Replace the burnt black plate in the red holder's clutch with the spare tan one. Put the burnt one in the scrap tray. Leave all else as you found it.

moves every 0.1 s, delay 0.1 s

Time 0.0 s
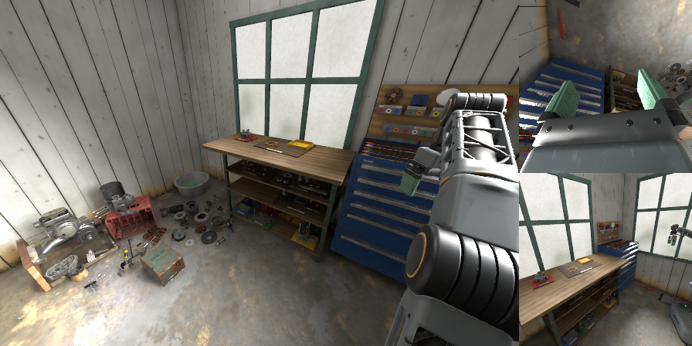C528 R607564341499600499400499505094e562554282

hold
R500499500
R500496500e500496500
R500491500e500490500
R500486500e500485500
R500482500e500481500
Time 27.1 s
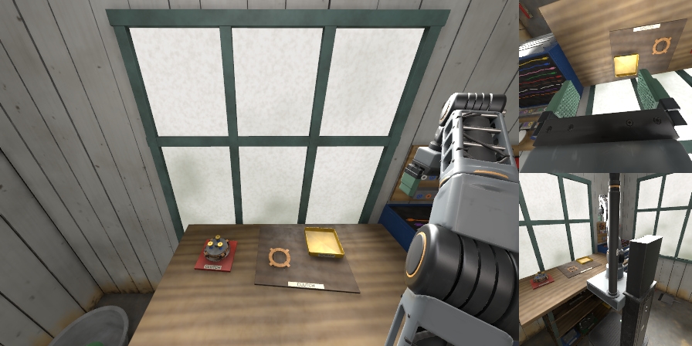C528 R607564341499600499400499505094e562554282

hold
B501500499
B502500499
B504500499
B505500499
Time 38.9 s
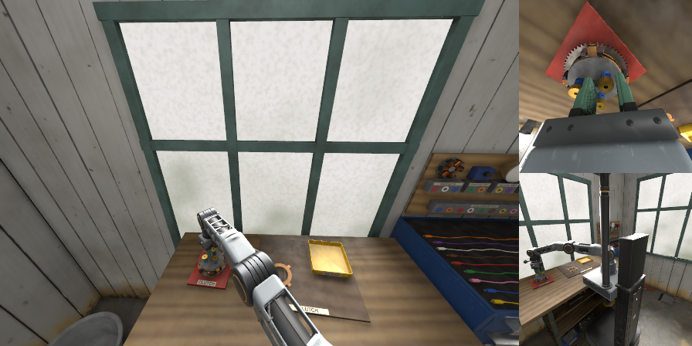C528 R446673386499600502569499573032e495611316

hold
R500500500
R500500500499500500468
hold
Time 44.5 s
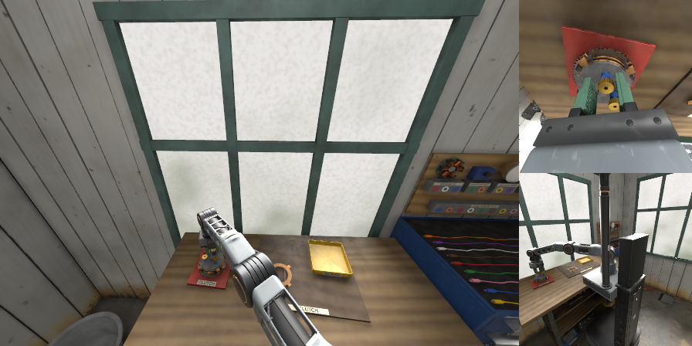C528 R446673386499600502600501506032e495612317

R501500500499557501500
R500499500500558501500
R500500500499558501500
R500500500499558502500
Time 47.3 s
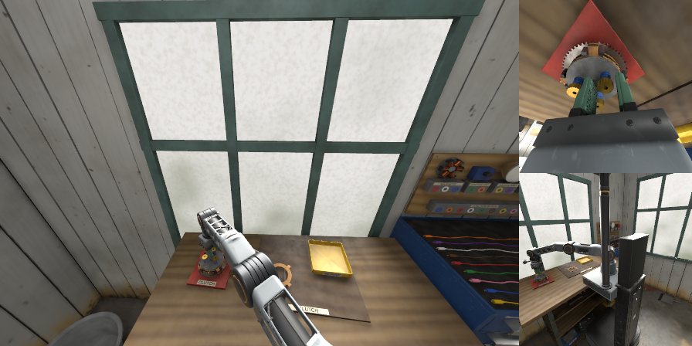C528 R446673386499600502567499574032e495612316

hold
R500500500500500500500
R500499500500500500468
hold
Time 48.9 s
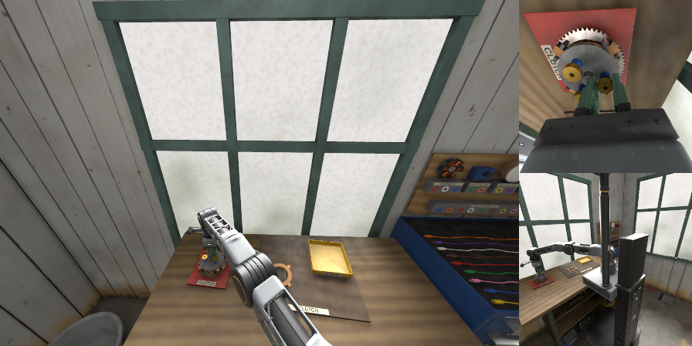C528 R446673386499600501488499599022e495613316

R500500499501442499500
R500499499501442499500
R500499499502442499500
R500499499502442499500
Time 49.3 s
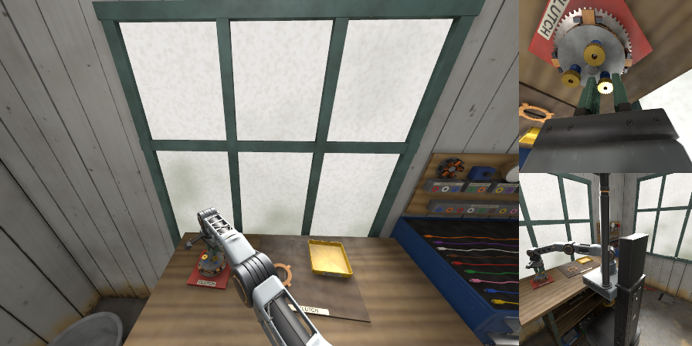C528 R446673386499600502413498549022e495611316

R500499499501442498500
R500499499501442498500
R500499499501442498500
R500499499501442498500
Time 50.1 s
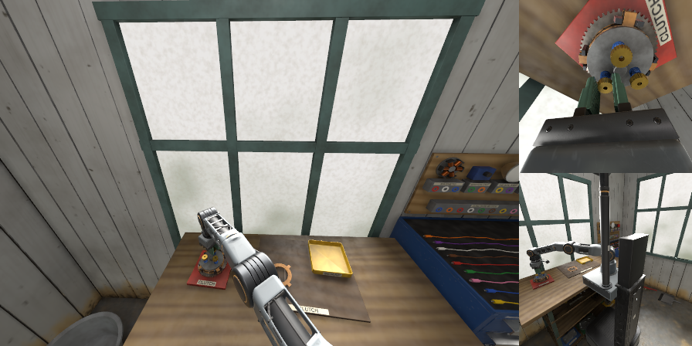C528 R446672386498600501460500408022e495612316

R501499499502442498500
R500499499502442498500
R500499499502442498500
R500499499502441498500
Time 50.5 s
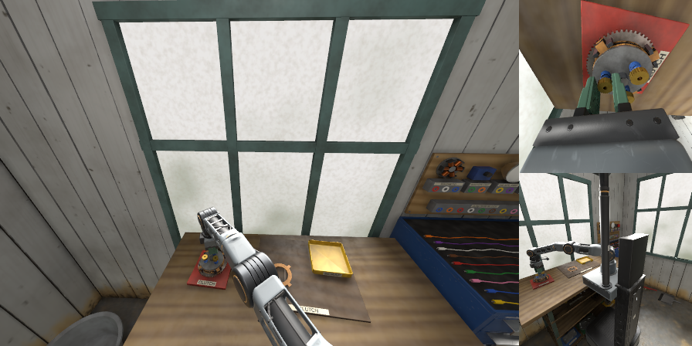C528 R446672386498600501531502405022e495612316

R500499499501442499500
R500499499501442499500
R500498499501442499500
R500498499501442498500
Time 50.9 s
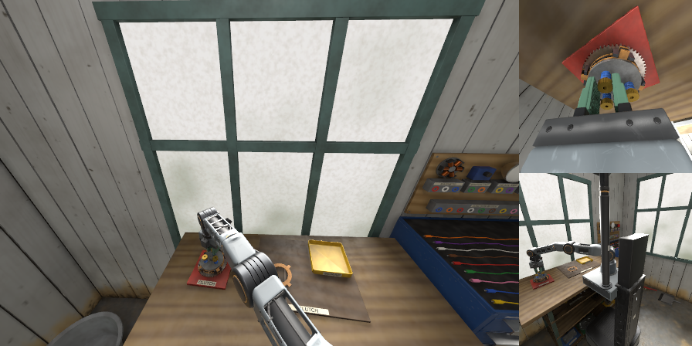C528 R446672386498600501595502470022e495612316

R500498500501444498500
R500498500501453499500
R500498500501465499500
R500498500501480499500
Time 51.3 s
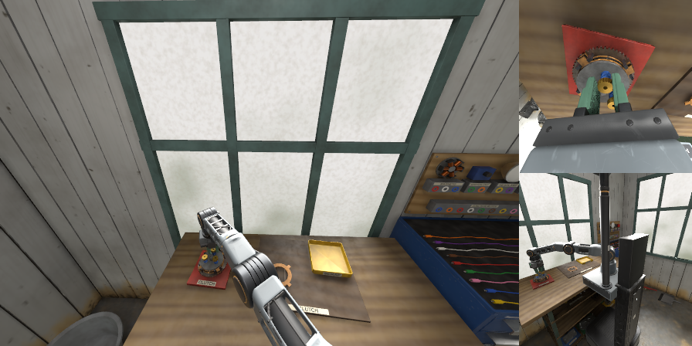C528 R446672386499600501595501531022e495612316

hold
hold
hold
R500499500500500500510
hold
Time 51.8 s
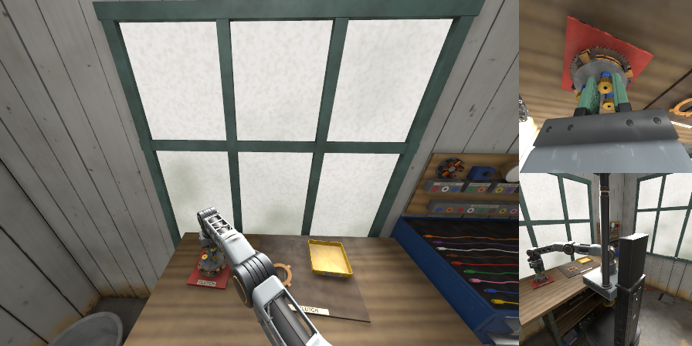C528 R446672386499600501591501542022e495612316

hold
hold
R500499499
hold
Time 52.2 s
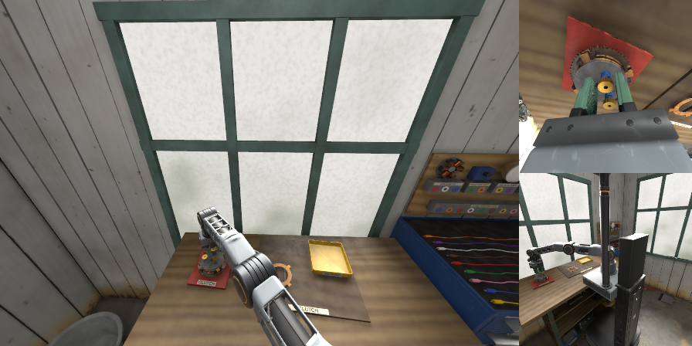C528 R446672386499600501591501542032e495613317

R501500500500508500500
R501501500500521500500
R500500500500536501500
R500500500499548501500
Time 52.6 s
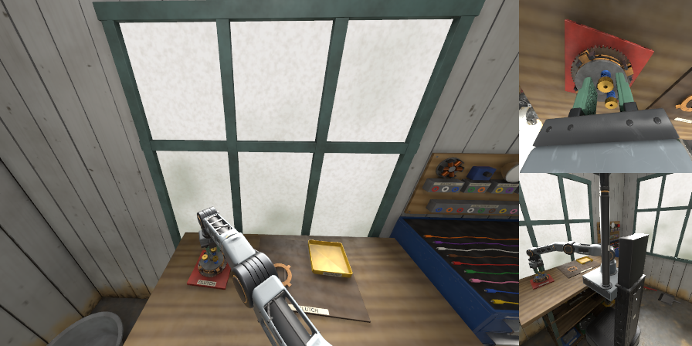C528 R446672386499600502597501523032e495611316

R500500500499555502500
R500501500499557501500
R500500500499558501500
R500500500499558501500
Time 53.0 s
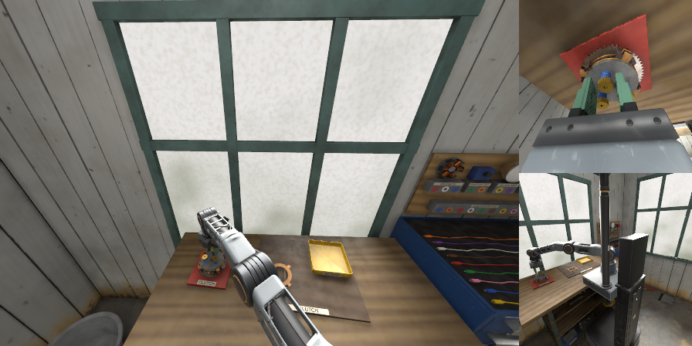C528 R446672386499600501585502448032e495612317

R501500500499558502500
R501500500499557502500
R500500500499558501500
R500500500499558501500
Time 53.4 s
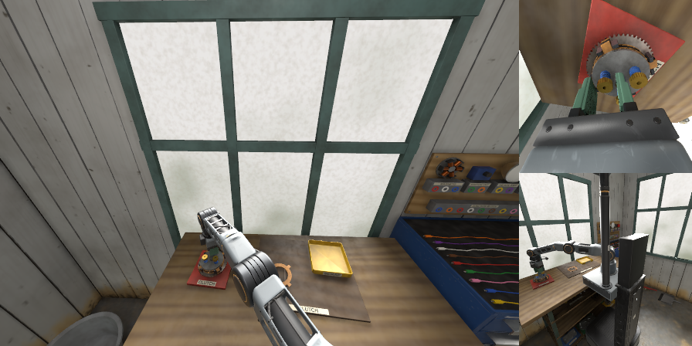C528 R446672386498600502528502404032e495611317

R500500499499558501500
R500499500499558501500
R500500500499557501500
R500501500499558502500
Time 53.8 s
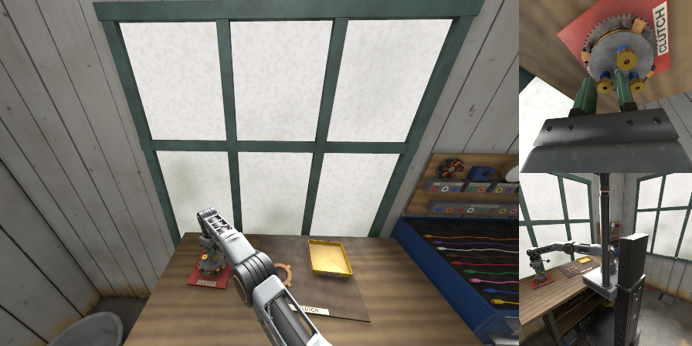C528 R446672386499600502448501415032e495612317

R500500500499558502500
R501500500499558501500
R500500500499558501500
R500500500499558501500
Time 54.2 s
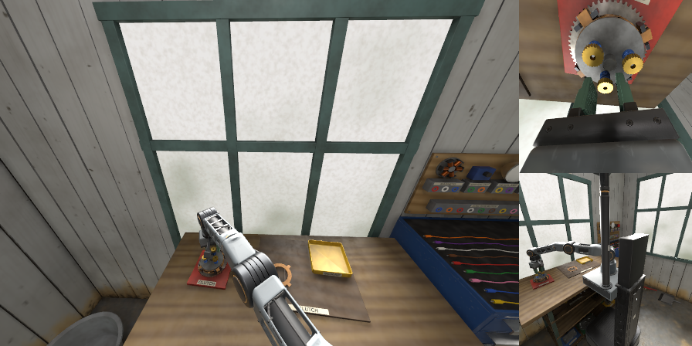C528 R446672386499600502400499492032e495612316

R500500500499558502500
R500501500499557502500
R500500500499557501500
R500500500499558501500
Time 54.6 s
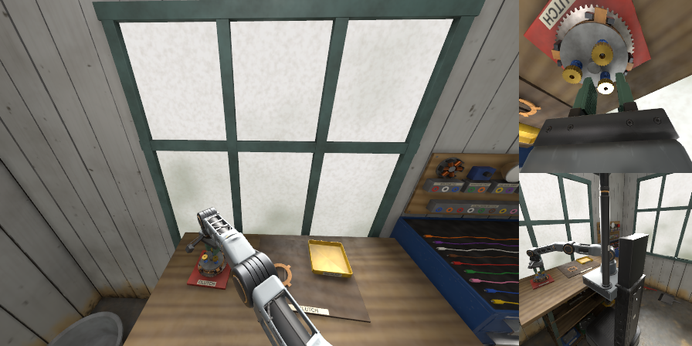C528 R446672386499600502420498560032e495612316

R500500500500558501500
R501499500500558501500
R500500500499558502500
R500500500499558502500
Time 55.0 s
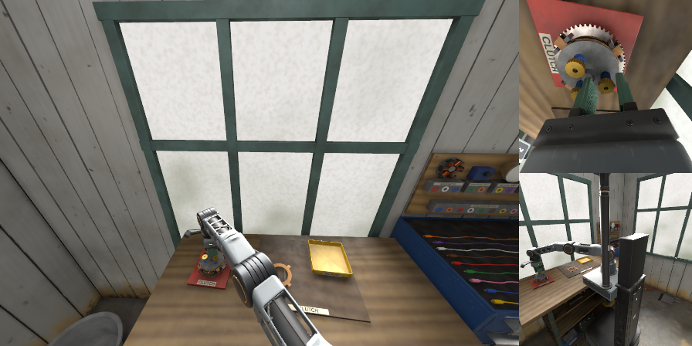C528 R446672386499600502492498600032e495612316

R500500500499552501500
R500500500499541501500
R500501500500526501500
R501500500500512500500
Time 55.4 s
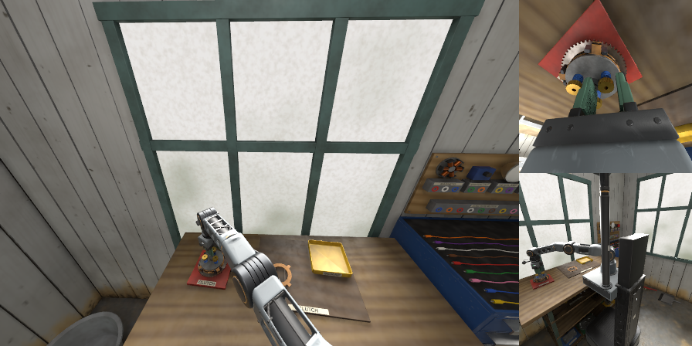C528 R446673386499600501560500580032e495612317

hold
R500500500
hold
hold
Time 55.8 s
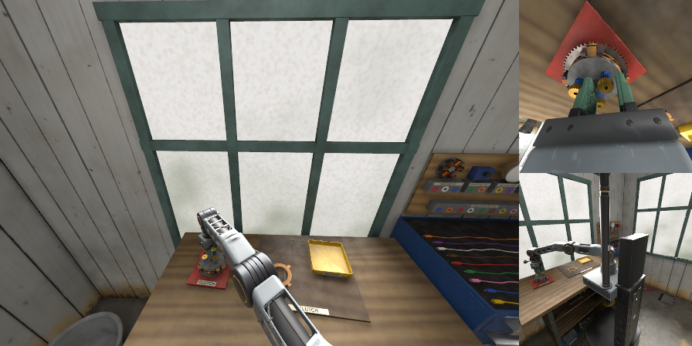C528 R446673386499600502569500573032e495612316

R500500500500500500468
hold
hold
hold
hold
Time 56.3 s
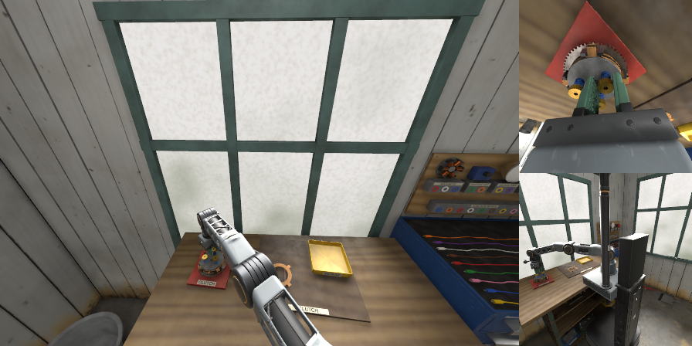C528 R446673386499600501569500573023e495612316

hold
R500499500500493500500
R500499500500480500500
R500499500501464500500
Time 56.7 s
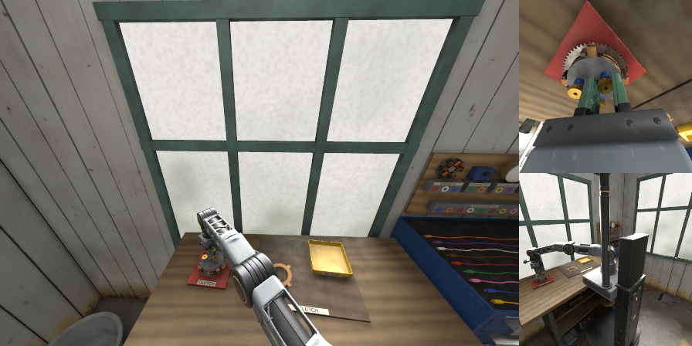C528 R446673386499600501566499575022e495612316

R500499500501452499500
R500499500501445498500
R500499500502443498500
R500499499502442499500
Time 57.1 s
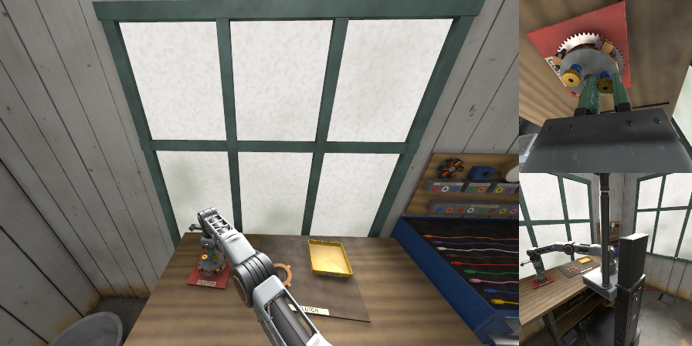C528 R446673386499600501509499600022e495613316

R500499499502442499500
R500499499502442499500
R500499499502442498500
R500499499501442498500
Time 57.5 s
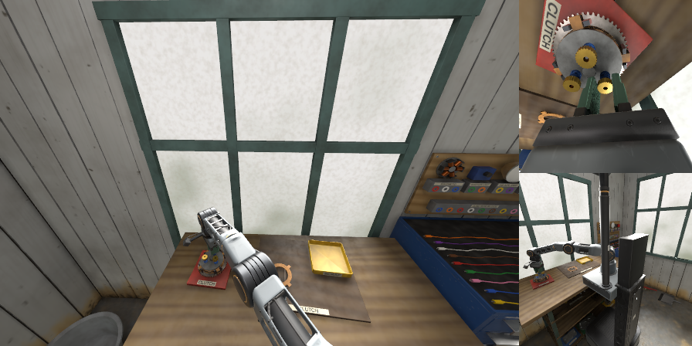C528 R446673386499600502432498573022e496611316

R500499499501442499500
R500499499501442499500
R500498499501442498500
R500498499501442498500
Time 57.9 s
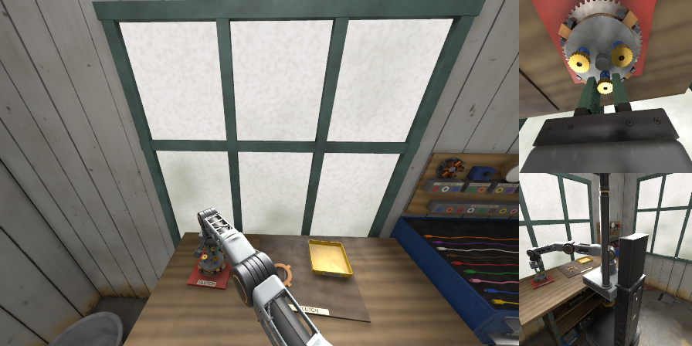C528 R446673386498600502400498499022e495611316

R500498499501442498500
R500498499501442498500
R501498499502442498500
R501498499502442498500
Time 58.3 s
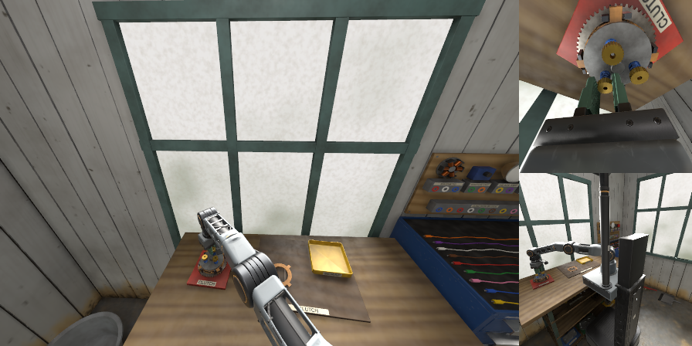C528 R446672386498600501434500425022e495612316

R501498499502442498500
R501498499501442498500
R501498499502442498500
R501498499502442498500
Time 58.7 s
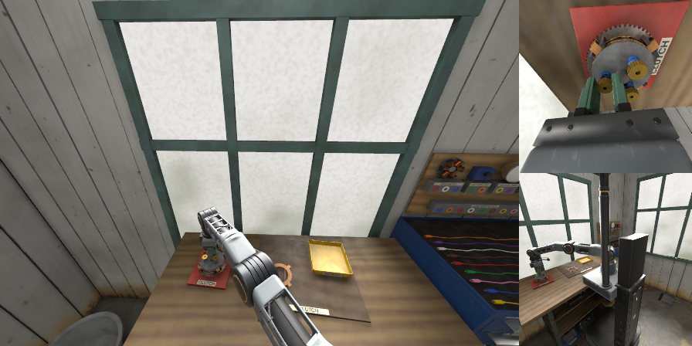C528 R446672386498600501511501401022e496612316

R501498499502442498500
R501498499502442498500
R500498500502442499500
R500498500501442499500
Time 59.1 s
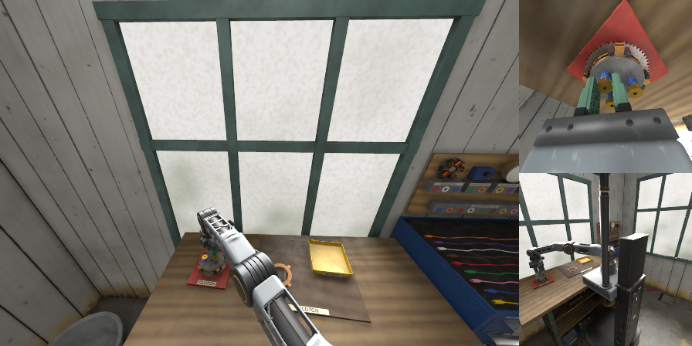C528 R446672386499600501581502442022e495611316

R500498500501442499500
R500498500501448499500
R500498500501459499500
R500498500501473499500
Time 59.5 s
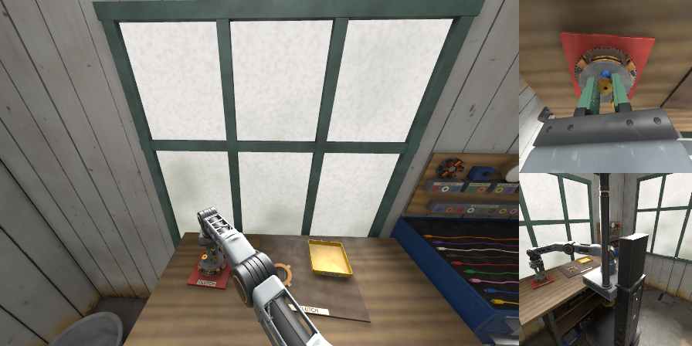C528 R446672386498600501597501525022e495612317

R500498500501487499500
hold
hold
R500498500501501500510
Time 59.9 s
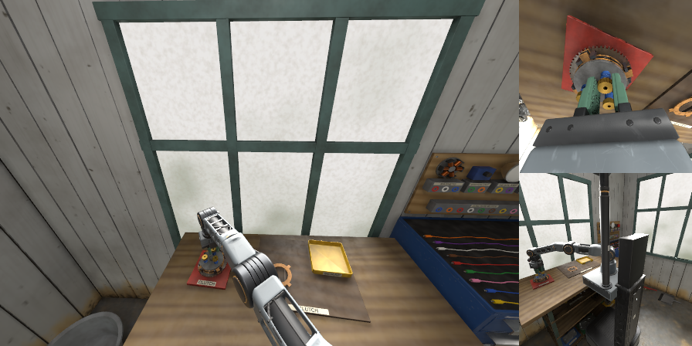C528 R446672386499600501591501542022e495612316

hold
hold
hold
hold
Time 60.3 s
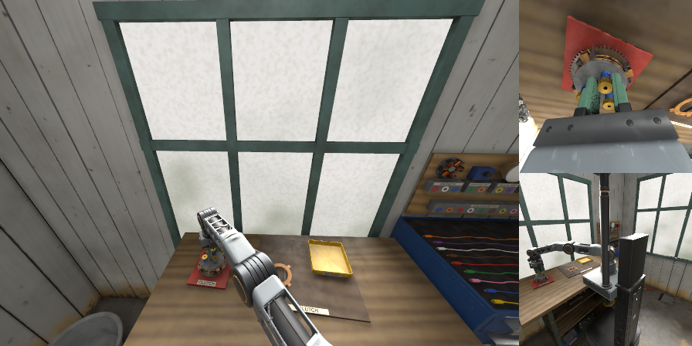C528 R446672386499600502591501541022e495611316

hold
R501501500500502500500
R501500500499513500500
R500500500499526500500
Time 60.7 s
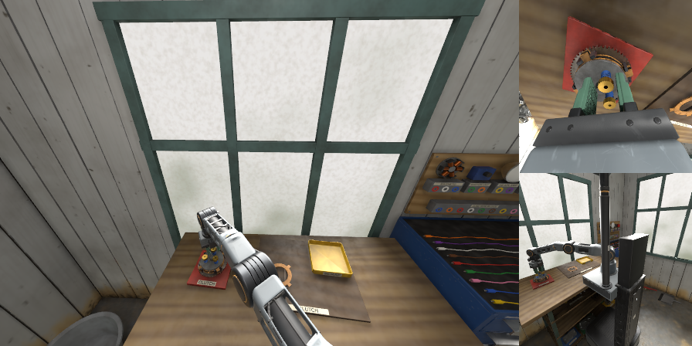C528 R446672386499600502591500540032e495611316

R500501500499540501500
R500501499500550501500
R501500500500555501500
R500500500499555502500
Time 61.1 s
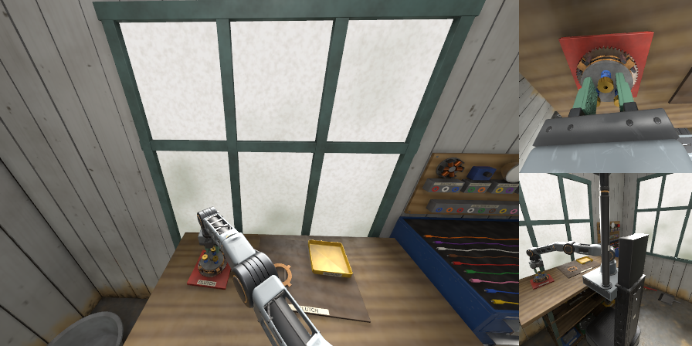C528 R446672386499600502599501489032e495611316

R500500500499555502500
R500500500499556501500
R500500500499556501500
R500501500499555501500
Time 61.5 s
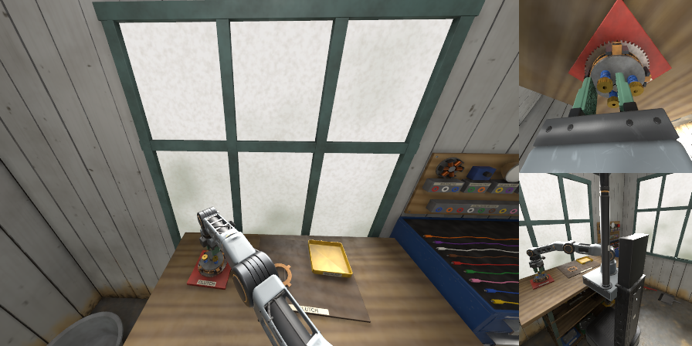C528 R446672386499600502561502421032e495611316

R500500500499555502500
R500500500499556502500
R500500500499555501500
R501500500499555501500
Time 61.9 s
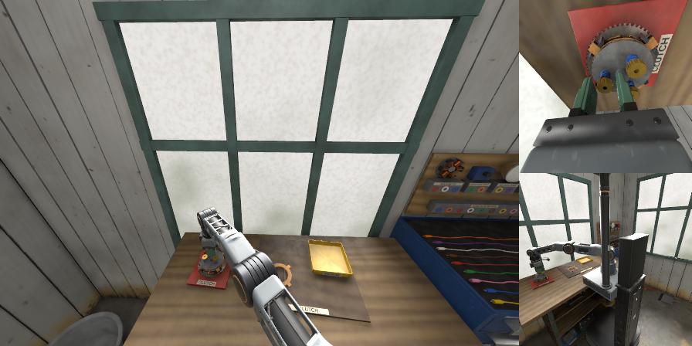C528 R446672386498600502486502401032e495611316

R500500500499555501500
R500500500499554502500
R500501500499545501500
R501500500500533501500
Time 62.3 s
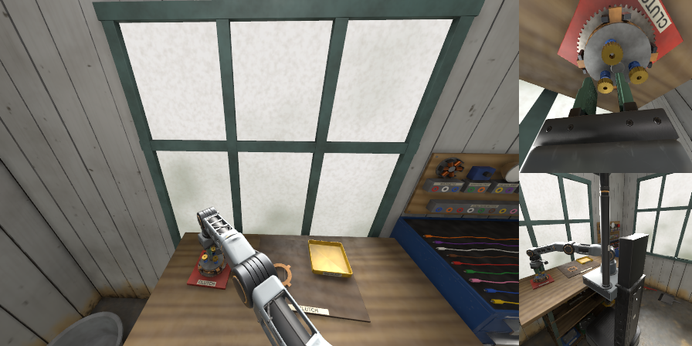C528 R446672386499600502420500440032e495612316

R501500500500518500500
hold
hold
hold
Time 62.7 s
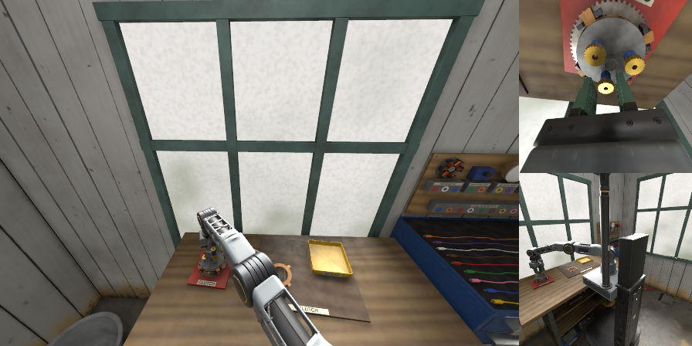C528 R446672386499600502405500468032e495612316

R500500499500499500468
hold
R500500500500500500500
hold
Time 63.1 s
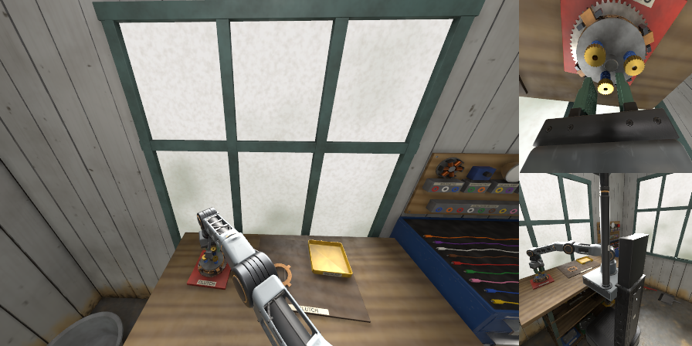C528 R446672386499600502406500467032e495611316

hold
hold
hold
hold
R500500500500493500500
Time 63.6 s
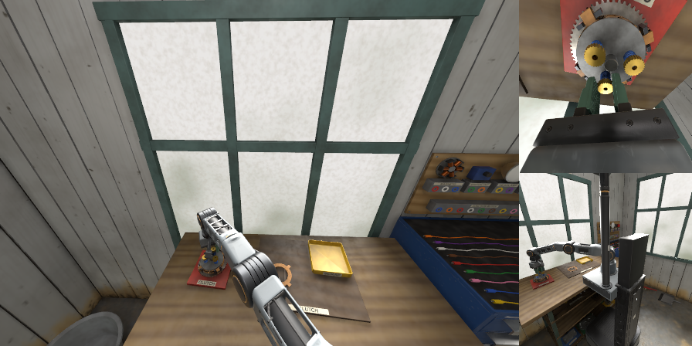C528 R446672386499600502405500468022e495612316

R500500500500481500500
R500500500500466500500
R500499500501454499500
R500499500501447499500
